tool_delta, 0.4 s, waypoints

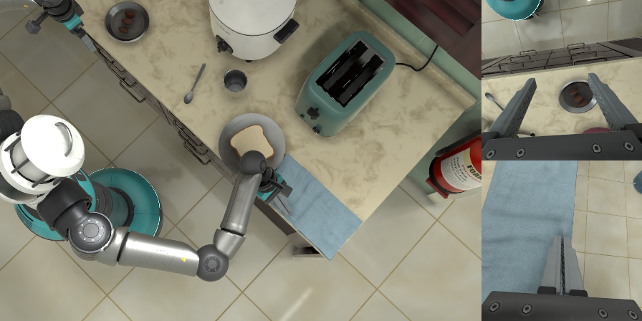R 140 1370 133, 44 78 -45, -67 -4 -74, 2. L -427 1199 587, 0 100 0, -69 0 72, 80. Camera 2188, 1 98 20, 100 -1 0

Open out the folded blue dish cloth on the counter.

R503498496500500499498 L500500500
